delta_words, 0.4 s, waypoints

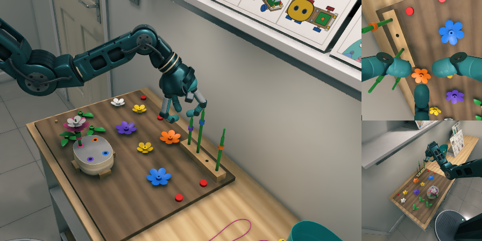R 42 563 760, 16 99 2, -97 15 19, 28, tips 0 -22 136, 19 11 136, -20 11 136. Base. Camera 1634, 4 61 80, 100 -7 0

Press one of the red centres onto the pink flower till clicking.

R right 79 up 18 near 18 cw 3 tipright 2 open 1i500500500m500500500 B500500500
